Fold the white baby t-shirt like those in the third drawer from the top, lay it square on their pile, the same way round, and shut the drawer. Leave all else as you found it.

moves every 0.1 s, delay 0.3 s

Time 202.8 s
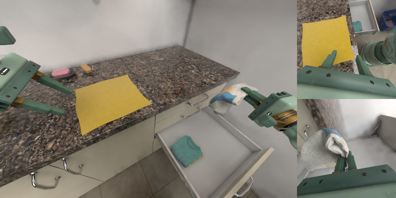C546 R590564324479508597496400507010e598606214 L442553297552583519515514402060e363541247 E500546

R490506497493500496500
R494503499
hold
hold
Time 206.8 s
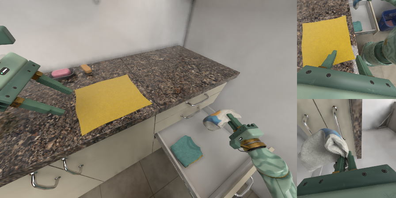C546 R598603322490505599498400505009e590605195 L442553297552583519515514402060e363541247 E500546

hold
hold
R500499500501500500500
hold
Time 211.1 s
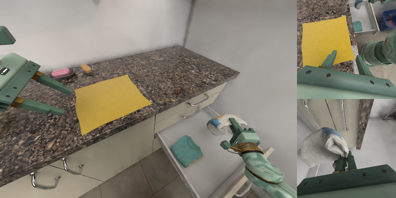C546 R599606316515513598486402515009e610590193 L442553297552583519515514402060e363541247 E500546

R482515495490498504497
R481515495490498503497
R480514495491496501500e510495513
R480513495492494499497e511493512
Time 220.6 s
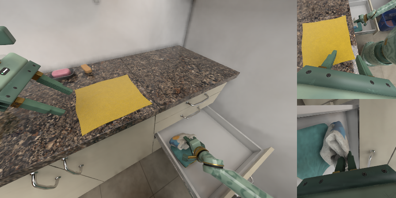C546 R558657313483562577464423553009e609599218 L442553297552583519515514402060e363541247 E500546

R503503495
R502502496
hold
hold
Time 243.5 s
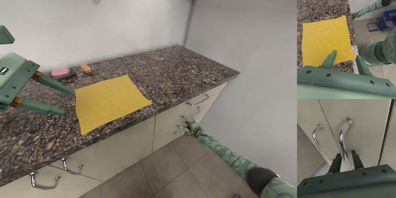C546 R580681354486560579474421555033e592603255 L442552297552583519515514402060e363540247 E500546

R505483477
R507477469
R509473465
R509472464
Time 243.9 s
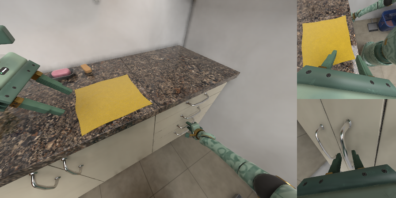C546 R580678350486559579473421555033e595603250 L442552297552583519515514402060e363540247 E500546

R508472463
R507474465500501500500
R506479473
R505486482501500500500
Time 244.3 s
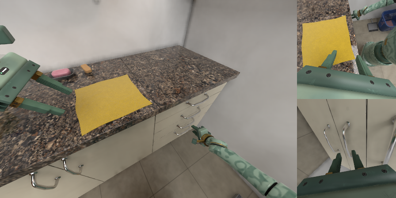C546 R583667335485560579473421555033e607600233 L442552297552583519515514402060e363540247 E500546

R502494491
hold
hold
hold
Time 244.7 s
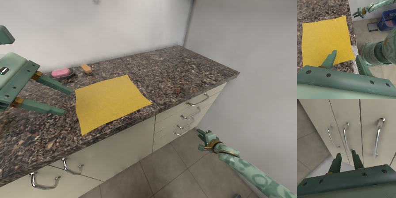C546 R585659325486560579473421555033e614595221 L442552297552583519515514402060e363540247 E500546

R500499500
hold
hold
hold
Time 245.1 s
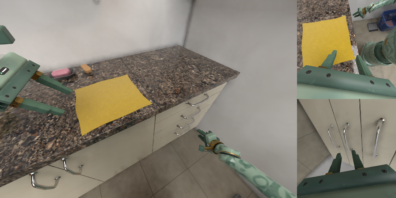C546 R584659325486559579473421554033e614595220 L442552297552583519515514402060e363540247 E500546

hold
hold
hold
hold
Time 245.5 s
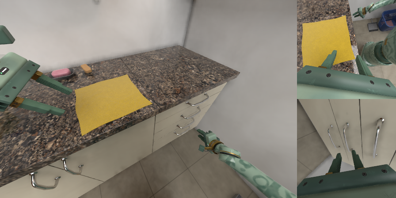C546 R584659325486559579473421554033e614595220 L442552297552583519515514402060e363540247 E500546

done
